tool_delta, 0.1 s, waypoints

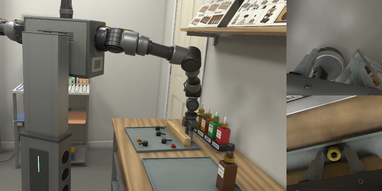R 305 576 1479, 0 100 0, 25 0 -97, 44. L -739 364 1881, 0 100 0, 89 0 47, 68. Base. Camera 598, 2 22 97, 100 -7 0

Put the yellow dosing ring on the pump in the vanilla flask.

R500500500500500500460 L500500501500500500500 B500500500
